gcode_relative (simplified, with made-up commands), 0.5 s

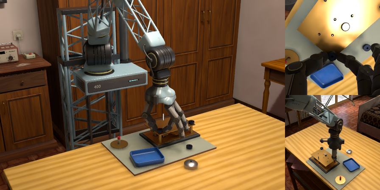R 704 4 87, 0 1 -100, 72 69 0, 19, tips 0 -23 176, 30 98 175, 0 19 178, -30 94 176. Camera 1799 -636 699, -83 43 -35, 46 89 -1

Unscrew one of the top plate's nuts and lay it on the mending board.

G91 G1 X17.9 Y34.1 Z28.9 A0.0 B0.0 C0.0 S4.0
